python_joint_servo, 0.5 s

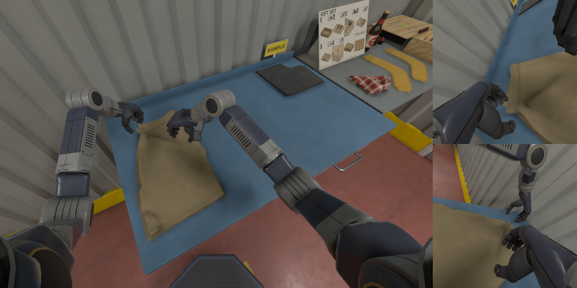R joints -5 49 -38 68 49 -68 -31, 540 126 922, 8 11 -99, 31 94 13, 44, tips 15 17 125, 21 76 125, 4 76 125, -12 77 121, -28 79 109. L joints 38 46 -34 70 36 -75 -23, 616 325 900, -1 6 -100, -95 31 3, 44, tips 15 -17 124, 21 -76 126, 4 -76 125, -12 -77 121, -28 -79 109. Torso joints 594. Base. Head 0 53. Camera 109 2 1447, 60 0 -80, 0 -100 0
right.servo_j([-0.085, 0.856, -0.668, 1.192, 0.858, -1.184, -0.545])
right.gripper.move(0.044)
right.move_thumb(0.015, 0.017, 0.125)
right.move_index(0.021, 0.076, 0.125)
right.move_middle(0.004, 0.076, 0.125)
right.move_ring(-0.012, 0.077, 0.121)
right.move_little(-0.028, 0.079, 0.109)
left.servo_j([0.668, 0.809, -0.587, 1.227, 0.627, -1.317, -0.408])
left.gripper.move(0.044)
left.move_thumb(0.015, -0.017, 0.124)
left.move_index(0.021, -0.076, 0.126)
left.move_middle(0.004, -0.076, 0.125)
left.move_ring(-0.012, -0.077, 0.121)
left.move_little(-0.028, -0.079, 0.109)
torso.move(0.594)
base.move(0.000, 0.000, 0.000)
head.move(0.001, 0.918)

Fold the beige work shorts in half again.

right.servo_j([-0.067, 0.913, -0.637, 1.079, 0.836, -1.148, -0.558])
right.move_thumb(0.015, 0.017, 0.124)
right.move_index(0.021, 0.077, 0.125)
left.servo_j([0.621, 0.808, -0.569, 1.207, 0.546, -1.240, -0.255])
left.move_index(0.021, -0.076, 0.125)
head.move(0.002, 0.917)
